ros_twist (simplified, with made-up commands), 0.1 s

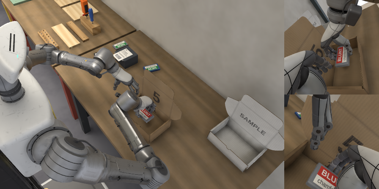R 559 -16 100, 2 -1 -100, 100 7 2, 51, tips 13 16 134, 25 82 136, 7 83 135, -11 83 131. L 534 118 152, 0 -1 -100, -57 82 -1, 104, tips 9 10 133, 25 -112 135, 7 -112 135, -11 -113 132. Base. Camera 61 -603 1176, 41 49 -77, 79 -61 3

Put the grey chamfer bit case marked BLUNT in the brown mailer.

right_twist: {linear: {x: 0.021, y: -0.001, z: -0.205}, angular: {x: 0.00, y: 0.00, z: 0.00}}
right_gripper: {position: 0.036}
right_thumb: {thumb_x: 0.000, thumb_y: 0.000, thumb_z: 0.000}
right_index: {index_x: 0.000, index_y: 0.000, index_z: 0.000}
right_middle: {middle_x: 0.000, middle_y: 0.000, middle_z: 0.000}
right_ring: {ring_x: 0.000, ring_y: 0.000, ring_z: 0.000}
left_twist: {linear: {x: 0.000, y: 0.000, z: 0.000}, angular: {x: 0.00, y: 0.00, z: 0.00}}
left_gripper: {position: 0.104}
left_thumb: {thumb_x: 0.000, thumb_y: 0.000, thumb_z: 0.000}
left_index: {index_x: 0.000, index_y: 0.000, index_z: 0.000}
left_middle: {middle_x: 0.000, middle_y: 0.000, middle_z: 0.000}
left_ring: {ring_x: 0.000, ring_y: 0.000, ring_z: 0.000}
cmd_vel: {linear: {x: 0.000, y: 0.000}, angular: {z: 0.00}}
